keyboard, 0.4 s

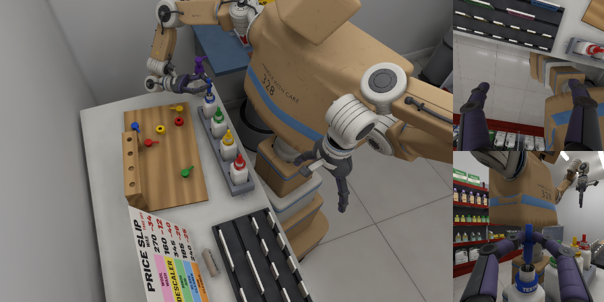R -69 829 862, 89 -32 -33, -34 1 -94, 7, tips 0 -12 146, 0 12 146. L 218 670 365, 0 100 0, -57 0 82, 126, tips 0 75 146, 0 -74 147. Base. Camera 1876, 0 83 56, 100 0 0

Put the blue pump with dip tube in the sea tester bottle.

R> f36 x7 index 0 -1 -1
